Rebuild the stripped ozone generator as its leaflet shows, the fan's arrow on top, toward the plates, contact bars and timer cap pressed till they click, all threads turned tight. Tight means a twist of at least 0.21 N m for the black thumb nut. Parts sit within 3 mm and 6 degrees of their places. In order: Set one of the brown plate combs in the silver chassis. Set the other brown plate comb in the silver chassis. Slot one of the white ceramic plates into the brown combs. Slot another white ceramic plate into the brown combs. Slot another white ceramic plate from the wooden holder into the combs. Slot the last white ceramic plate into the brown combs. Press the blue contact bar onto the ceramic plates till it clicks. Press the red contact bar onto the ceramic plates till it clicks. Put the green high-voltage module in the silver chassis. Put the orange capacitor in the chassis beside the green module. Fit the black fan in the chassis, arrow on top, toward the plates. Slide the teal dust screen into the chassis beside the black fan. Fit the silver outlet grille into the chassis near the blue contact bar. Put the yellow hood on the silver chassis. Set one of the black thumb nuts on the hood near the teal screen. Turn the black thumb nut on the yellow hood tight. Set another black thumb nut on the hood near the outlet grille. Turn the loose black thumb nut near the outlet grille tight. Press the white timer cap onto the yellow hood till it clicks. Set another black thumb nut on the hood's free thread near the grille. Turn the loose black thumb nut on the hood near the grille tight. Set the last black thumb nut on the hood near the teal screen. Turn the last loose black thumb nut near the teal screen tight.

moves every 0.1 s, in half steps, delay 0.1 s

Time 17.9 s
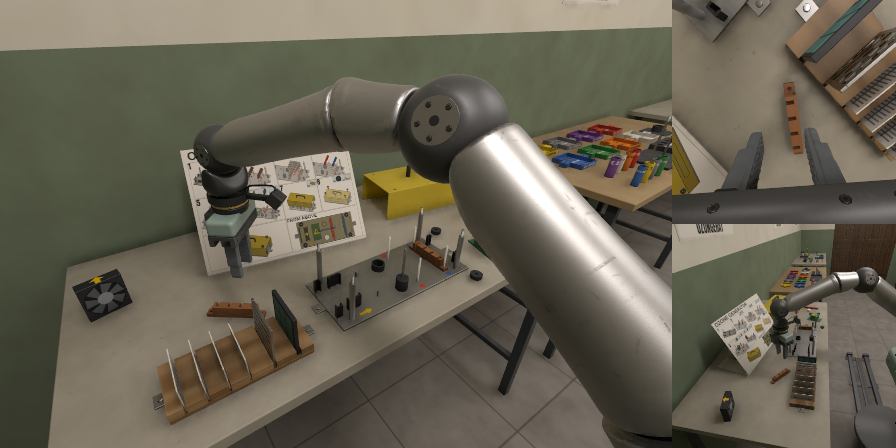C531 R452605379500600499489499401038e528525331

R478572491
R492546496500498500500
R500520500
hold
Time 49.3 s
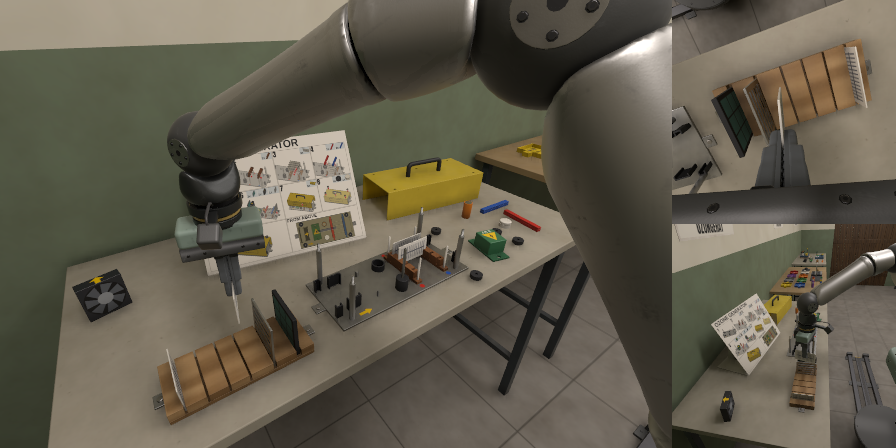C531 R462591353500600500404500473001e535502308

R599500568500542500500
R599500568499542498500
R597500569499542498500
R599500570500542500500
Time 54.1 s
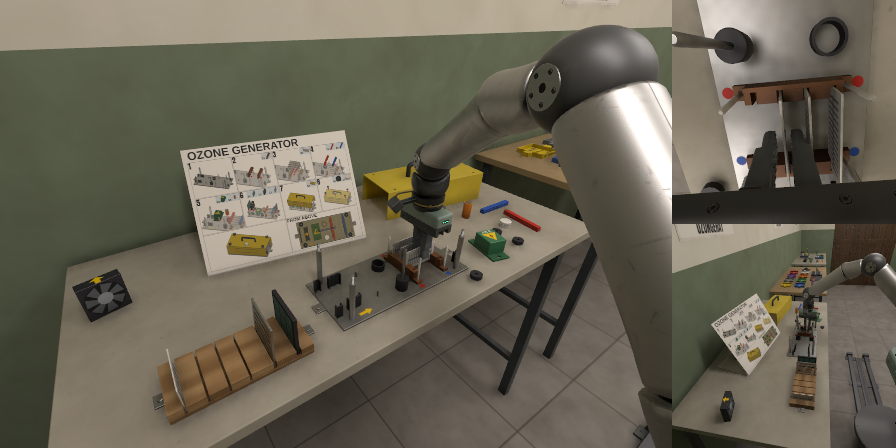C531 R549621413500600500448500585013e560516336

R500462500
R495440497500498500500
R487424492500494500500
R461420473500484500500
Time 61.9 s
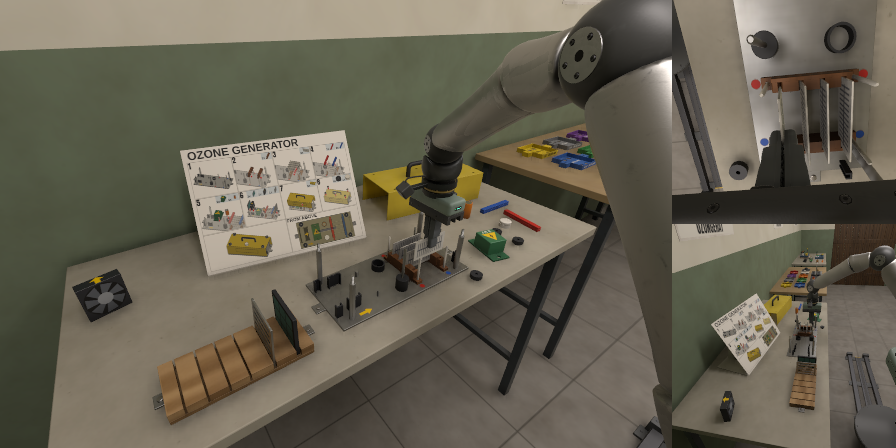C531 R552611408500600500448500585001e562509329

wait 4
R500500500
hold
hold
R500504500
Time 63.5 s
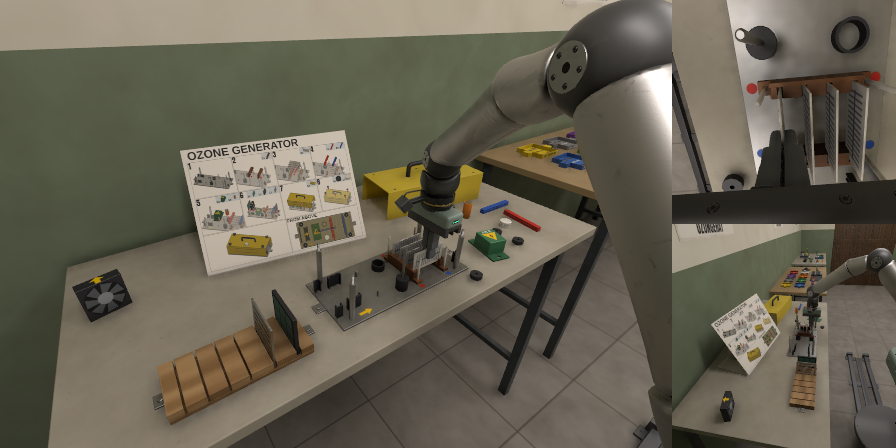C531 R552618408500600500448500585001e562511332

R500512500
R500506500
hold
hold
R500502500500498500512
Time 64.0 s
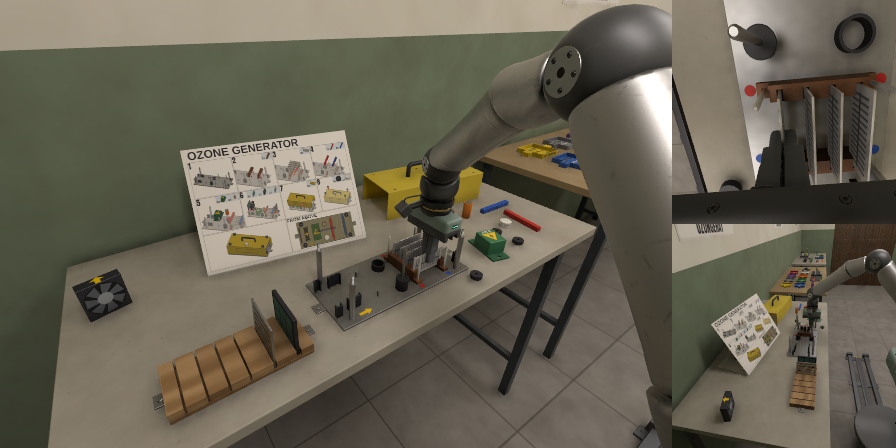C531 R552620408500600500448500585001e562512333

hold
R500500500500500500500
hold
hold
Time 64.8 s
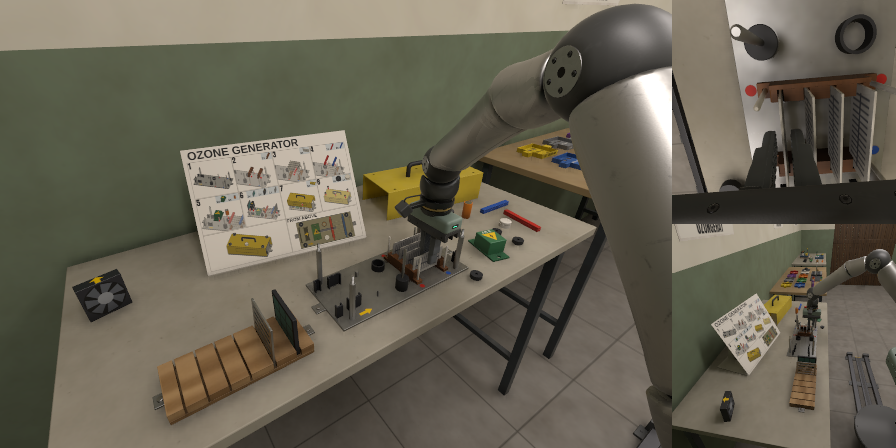C531 R552619408500600500447500585013e562512333

R500436500500502500516
R498420501500504500500
R500416500498504501505
R500434500
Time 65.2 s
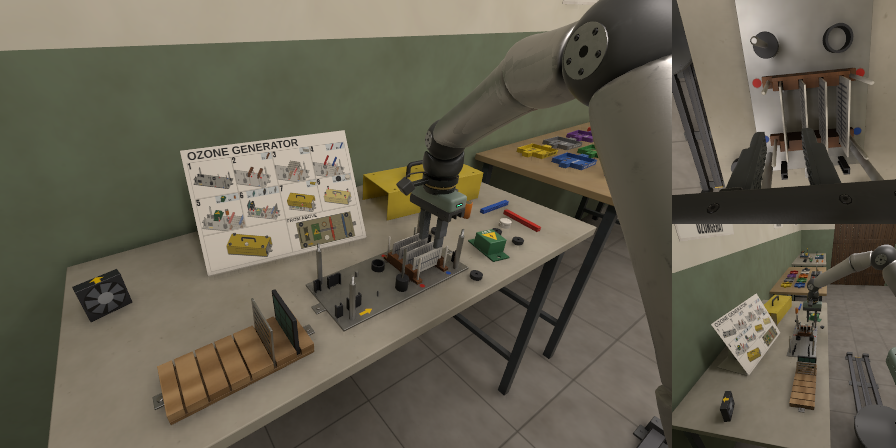C531 R552606408500600500448500586033e562507327

R501460502500502500500
R500482500
hold
hold
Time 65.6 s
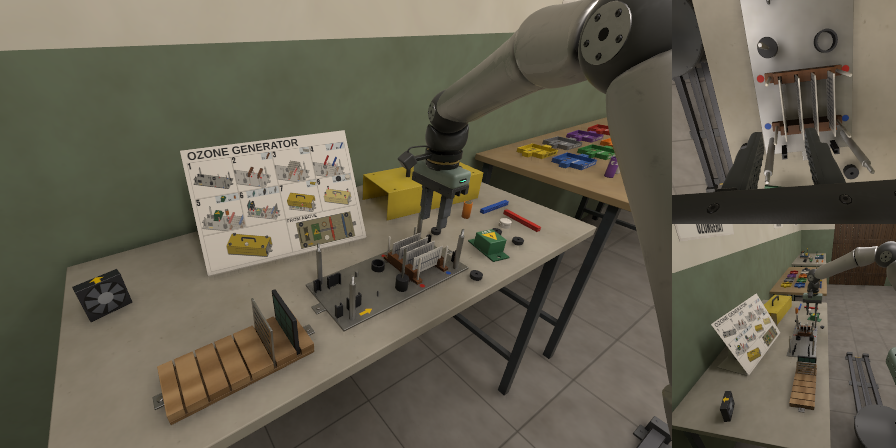C531 R552595408500600500450500586038e562504324

hold
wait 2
B500496500
B500487500
B500477500
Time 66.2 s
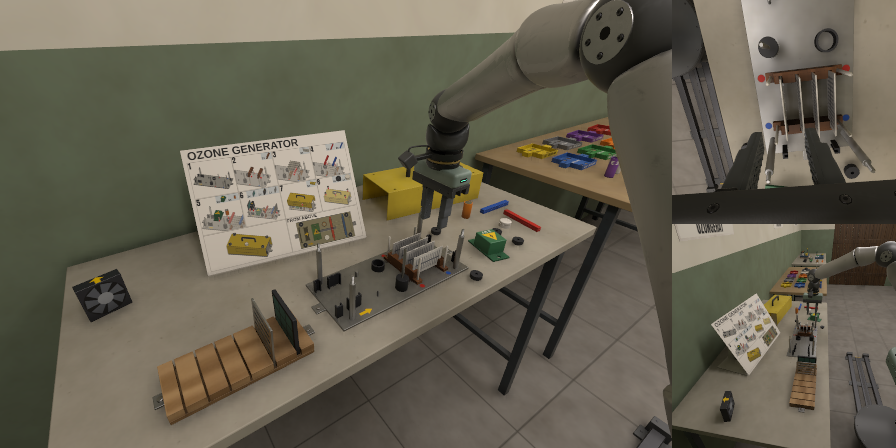C531 R552595408500600500450500586038e563504324

B500467500
R501500502 B500459500
B500452499
B500446499
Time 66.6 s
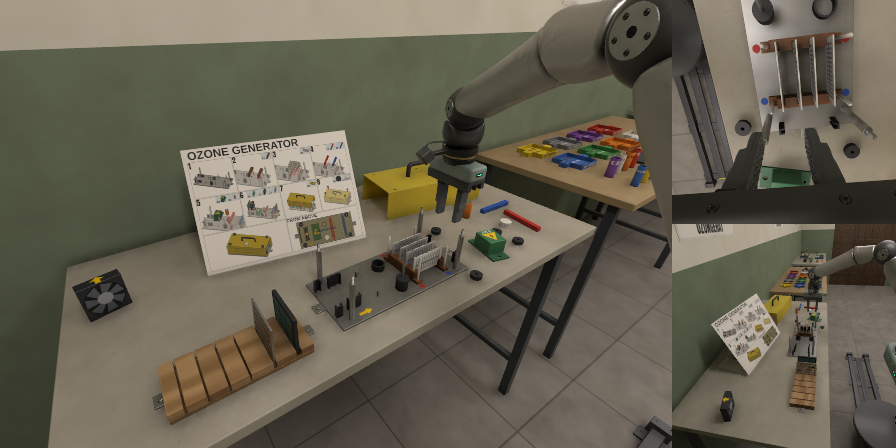C531 R564595416500600500450500586038e574504332

B499441500
B499437500
B500434500
B500433499
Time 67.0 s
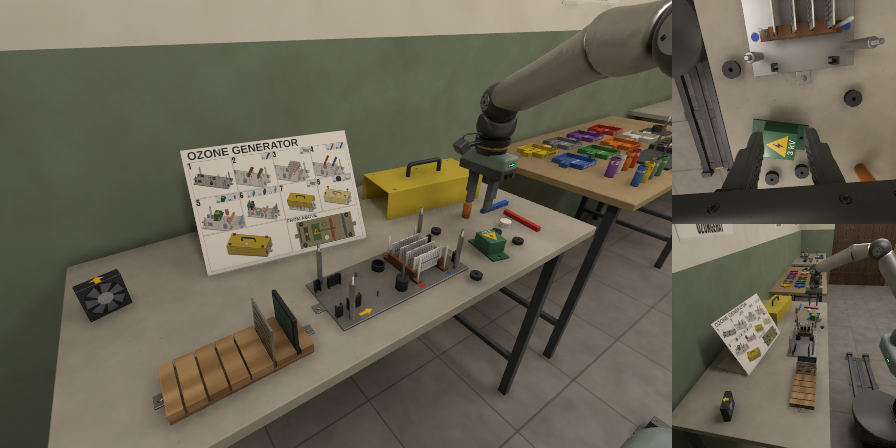C531 R586595429500600500450500587038e596504345

B500433499
B500434500
B500437500
B500441499
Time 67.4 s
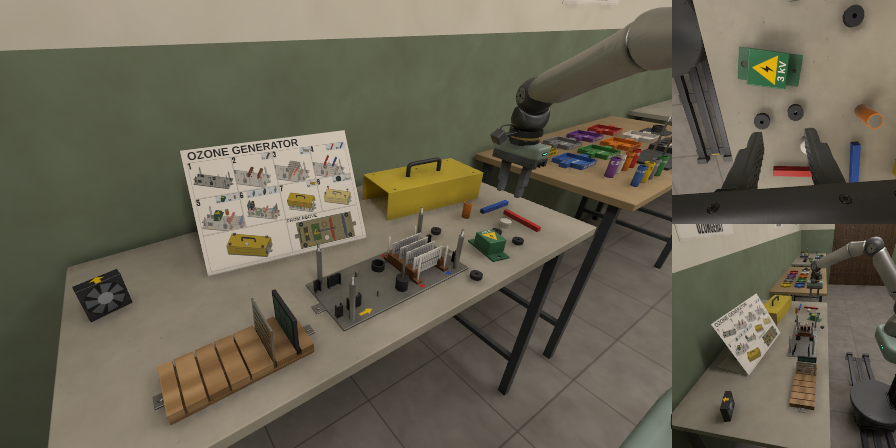C531 R612595445500600500450500587038e622504361

B500446499
B500453500
B500460500
B500468500
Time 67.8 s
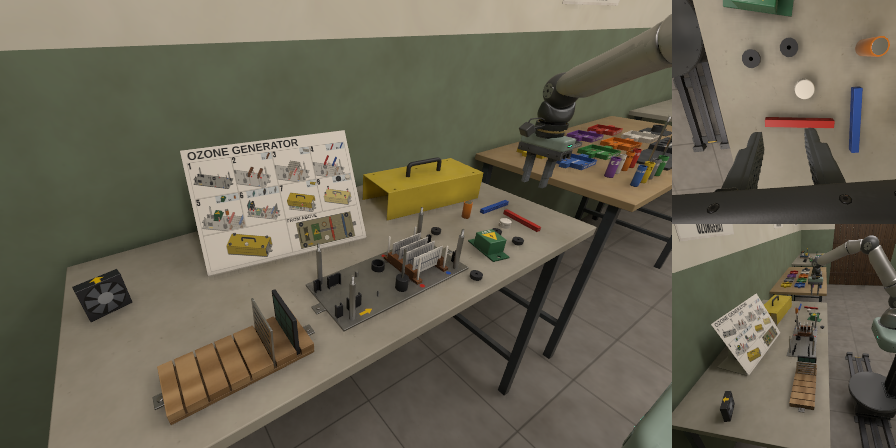C531 R633595458500600500450500587038e643504374

B500477500
B500486500
hold
hold
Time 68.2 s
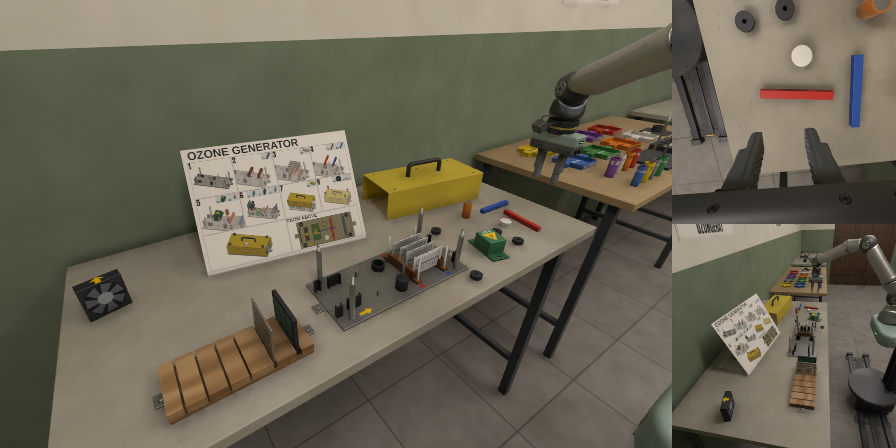C531 R642595464500600500450500587038e652504380

hold
hold
hold
hold
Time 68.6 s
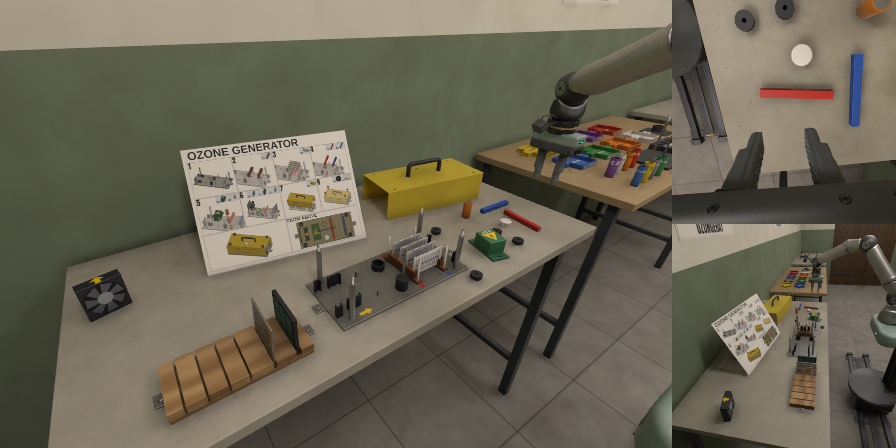C531 R642595464500600500450500587038e652504380

R495508510
R486518521
R473536540
R462550557
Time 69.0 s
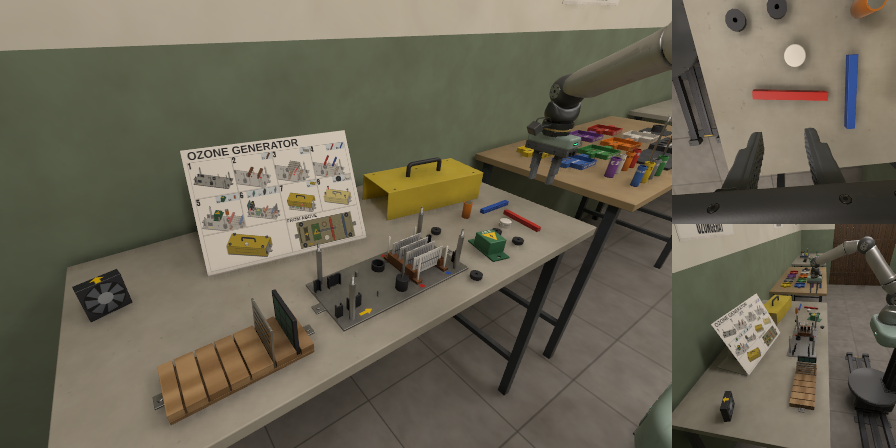C531 R640598467500600500450500587038e651506382

R455562568
R454566570
R458568564
R464566556
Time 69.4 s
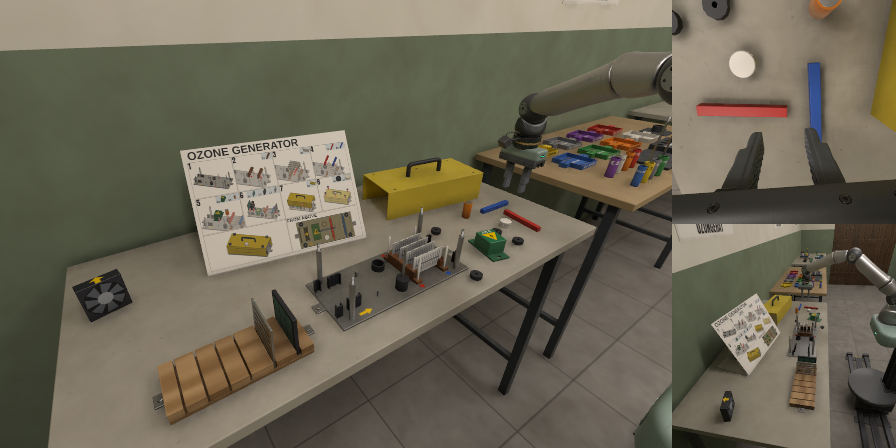C531 R631612482500600499450500587038e646522396

R477550537502500499500
R487532519
R496514508
hold
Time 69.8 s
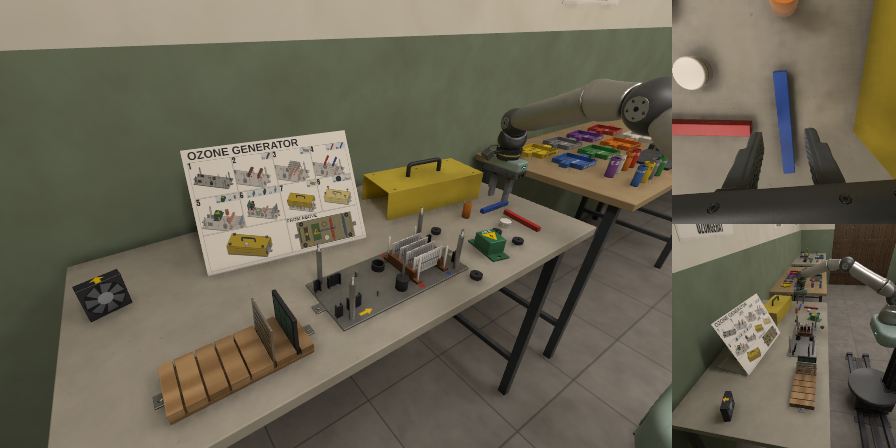C531 R626621489500600500450500587038e642535404

hold
hold
hold
R499510498
R499520498
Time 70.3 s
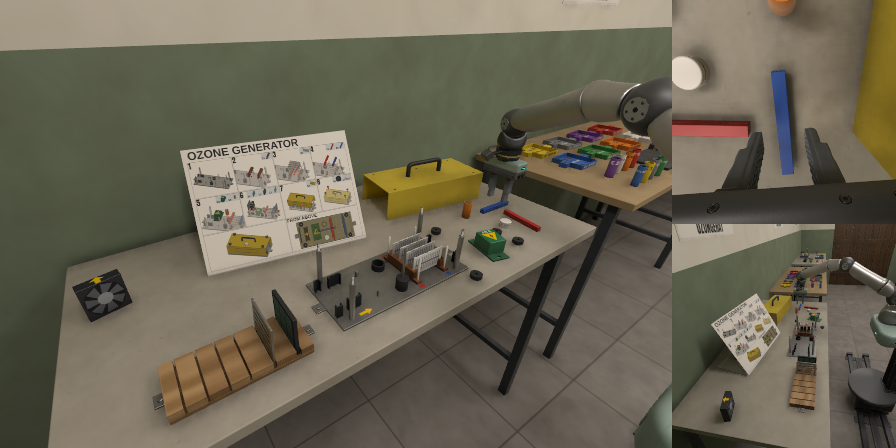C531 R626622489500600500450500587038e642536404

R500528500
R500530500
R500526500
R500520500
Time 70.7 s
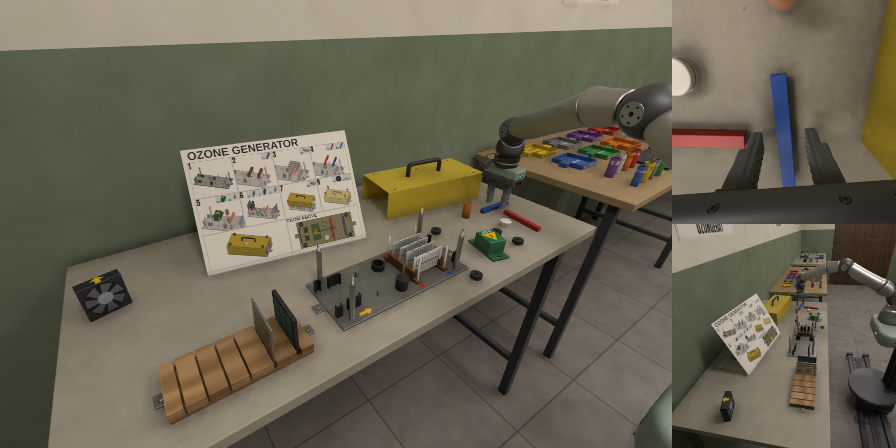C531 R626628489500600500450500587038e642538405

R500512500
hold
hold
R500500500500500500462
hold
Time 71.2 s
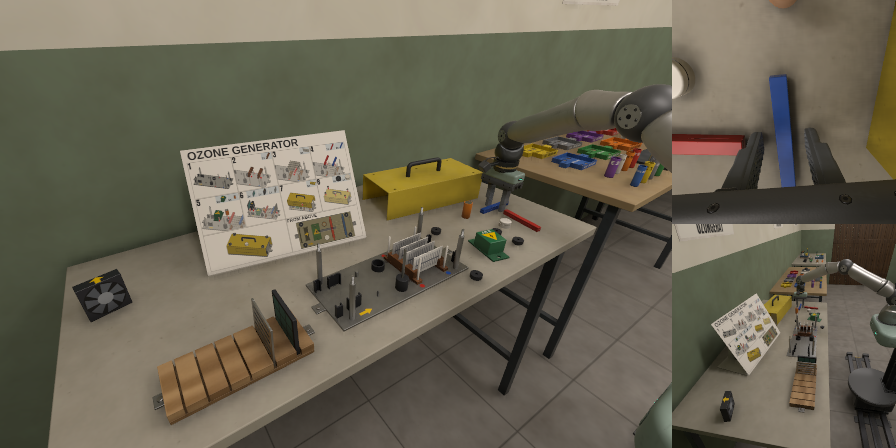C531 R626630489500600500450500587038e642539406

hold
hold
hold
hold
R500482500
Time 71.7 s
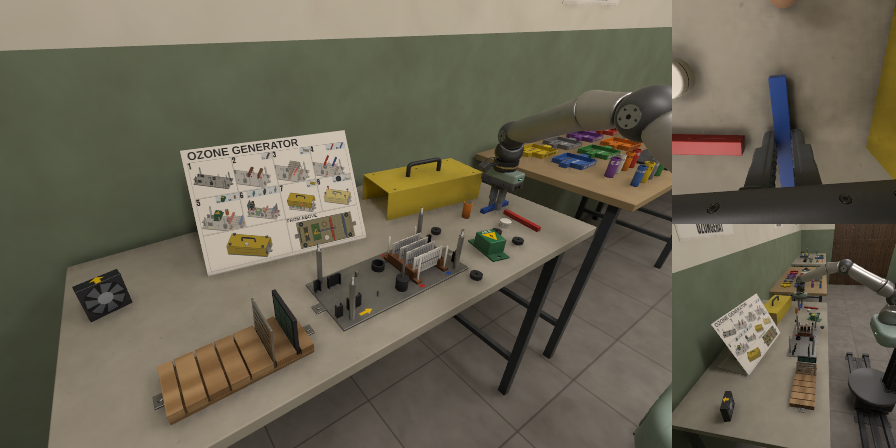C531 R626630489500600500450500587013e642539406

R500462500
R500430500
R500406500
R497386499
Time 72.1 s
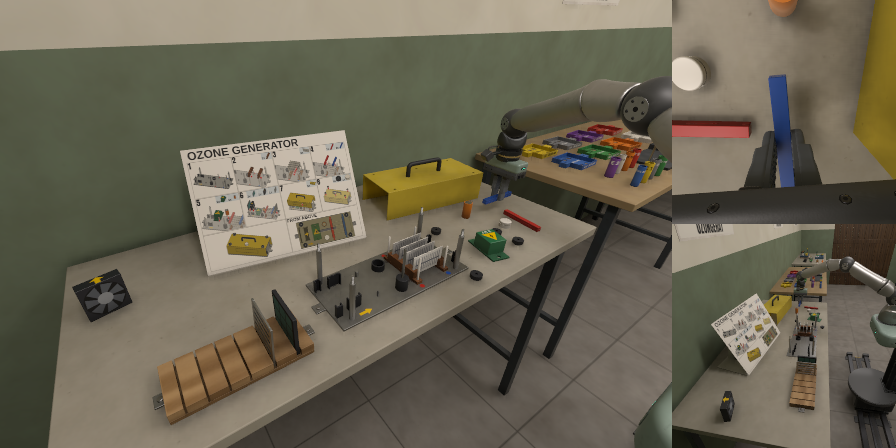C531 R626619489500600500450500587013e642535404

R491386492498496501500
R469408470498478501500
R443436443500460500500
R422468425499450498500
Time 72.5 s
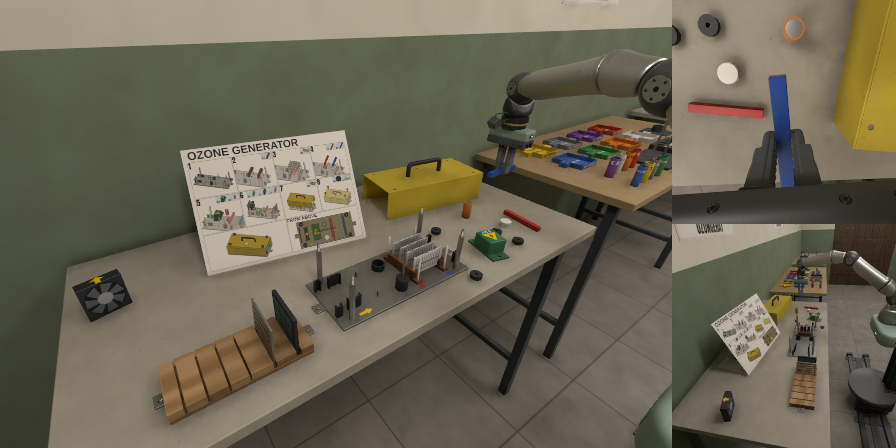C531 R621597484500600500440500580013e642526399

R416490418499446498500e484446451
R413500417500444500500e487454454
R415500415498442501500
R412500413498442501500
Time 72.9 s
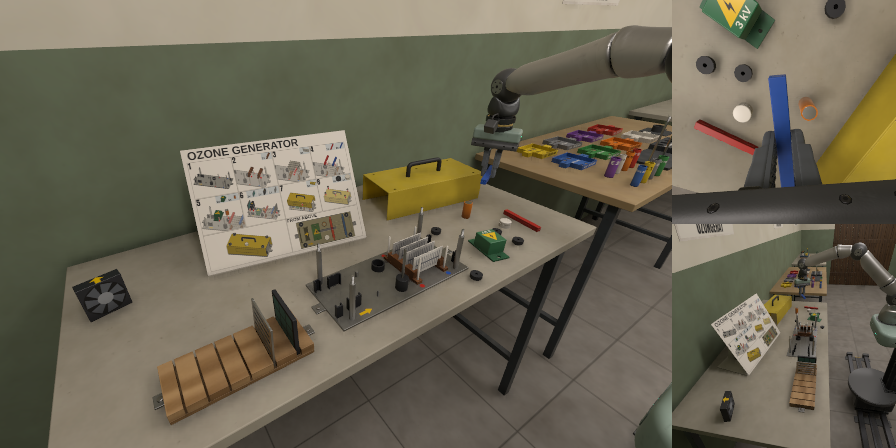C531 R603594466500600500413500549013e638514387

R413500415500444500500
R415500415500444500500
R413500415498442501500
R413500417498442501500
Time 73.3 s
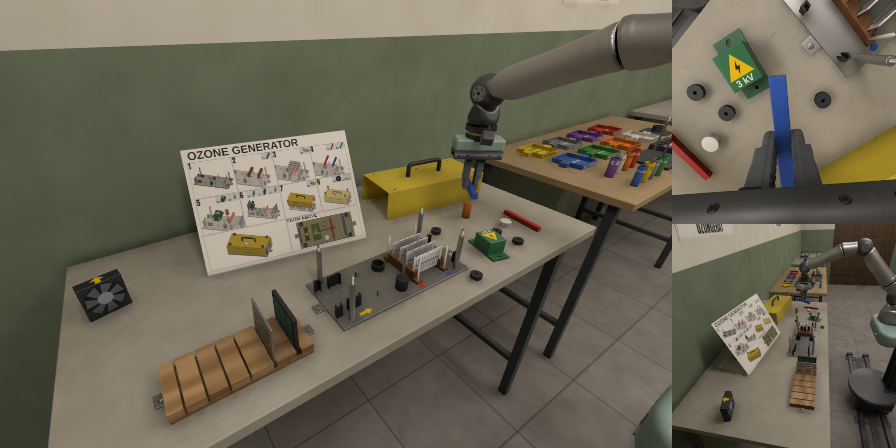C531 R583594447500600500400500506013e634508378

R413500415500444500500
R413502415500444500500
R418510420500446500500
R438544441500458500500
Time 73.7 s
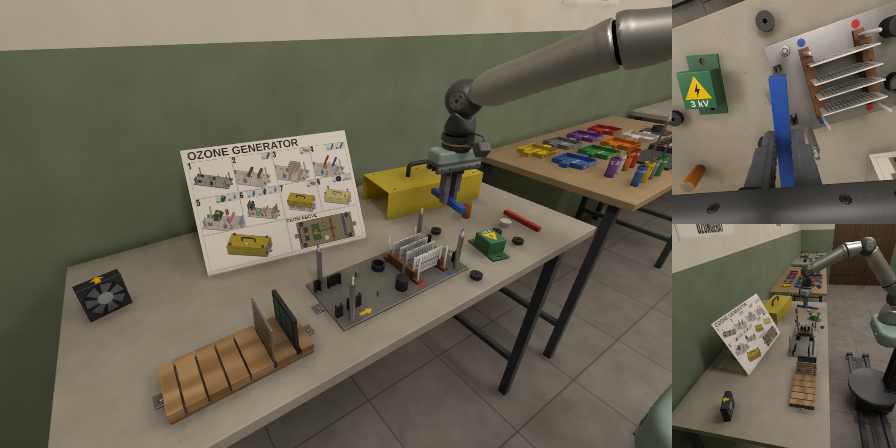C531 R564594429500600500407501463013e628505372

R460572461498474501500
R482566483499488503500e487520519
R494544494e496514514
R500522500e498508507
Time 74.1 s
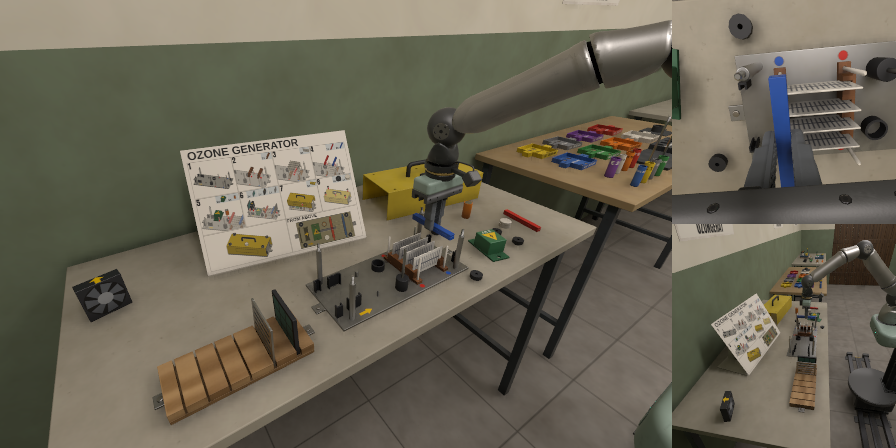C531 R556607421500600500415500447013e623509374

Re499502503
hold
hold
R503504501
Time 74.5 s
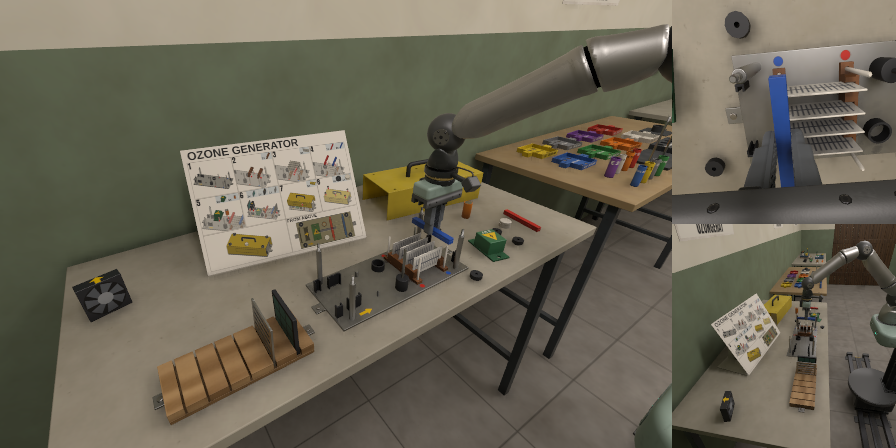C531 R556609421500600500415500447013e623510375

R503508501499500498500
R501510502
R498510501
R500510500
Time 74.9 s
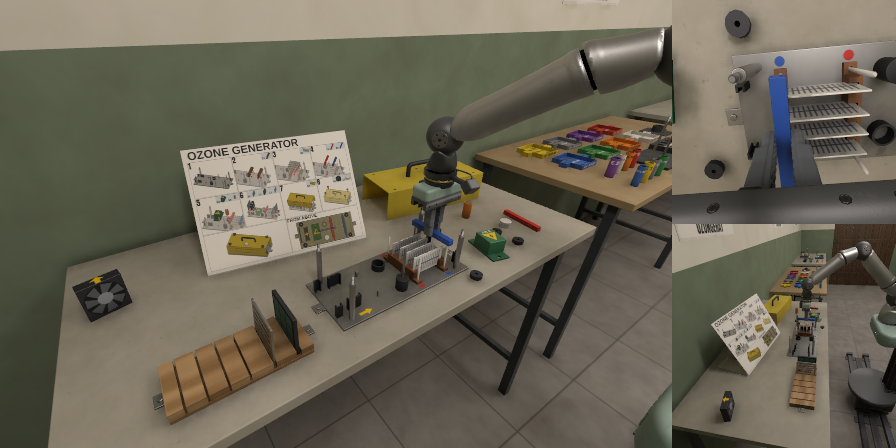C531 R556611421500600500415500447013e622511375

R500510500
R500512500
R500514500
R500514500
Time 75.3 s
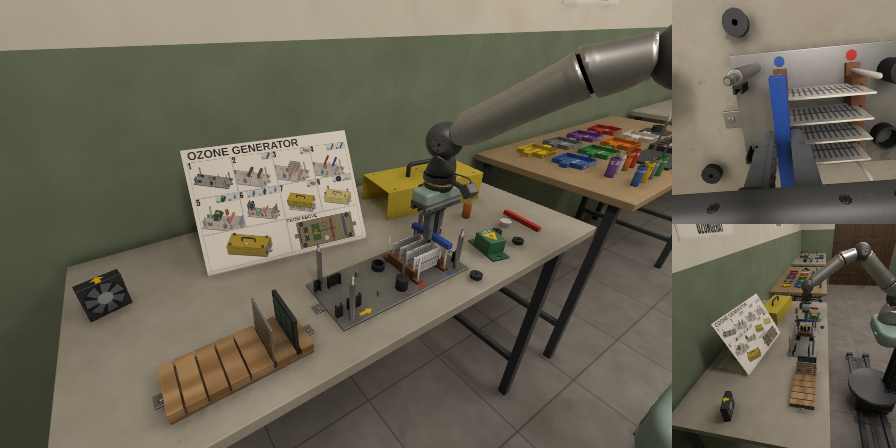C531 R556613421501600500415500447013e621512376

R500518500
R500524500
R500528500
hold
